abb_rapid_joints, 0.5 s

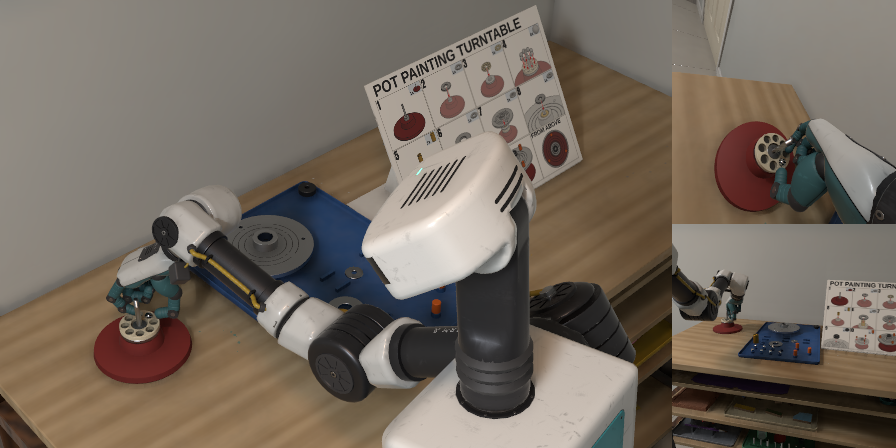R joints 58 0 55 18 -74 -30, 710 -173 789, 0 0 -100, 87 50 0, 13, tips 17 28 106, 17 68 107, 6 44 72, -10 42 62, -21 39 56. Torso joints 245. Base. Camera -277 617 1930, 49 -62 -62, -78 -62 0
MoveAbsJ [58.4,-0.5,55.4,17.6,-74.2,-29.6], vmax, fine, tool0;
g_MoveTo 12.7;
Set_thumb [17.4,28.1,106.4];
Set_index [17.3,68.0,107.2];
Set_middle [6.5,43.6,71.8];
Set_ring [-9.7,41.6,62.5];
Set_little [-21.2,38.9,56.2];
Set_torso [245.0];
Set_base [0.0,0.0,0.0];

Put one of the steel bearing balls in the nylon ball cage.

MoveAbsJ [54.5,0.3,62.8,18.1,-77.7,-28.9], vmax, fine, tool0;
g_MoveTo 10.3;
Set_thumb [17.4,28.7,106.3];
Set_index [17.4,64.5,107.9];
Set_middle [6.5,43.7,73.4];
Set_ring [-9.7,41.1,64.5];
Set_little [-21.1,39.1,58.8];
Set_base [0.0,0.1,0.0];
